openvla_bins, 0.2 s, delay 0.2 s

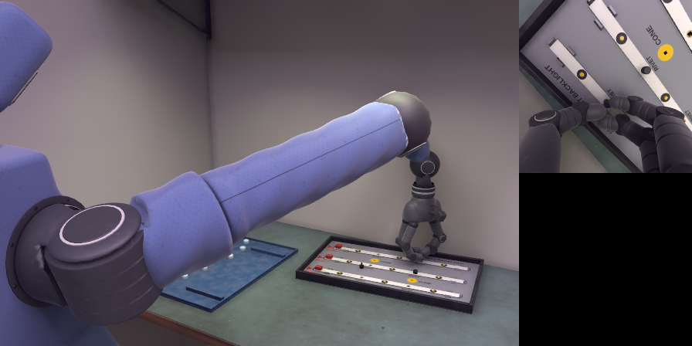R 445 231 1442, 3 97 25, -95 11 -29, 0, tips 0 -11 159, 15 15 162, -15 -1 156. Base. Camera 635, -3 -97 -26

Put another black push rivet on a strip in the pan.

128 128 128 128 128 128 18 128 123 128 128 132 128 128 137 130 128 128 128
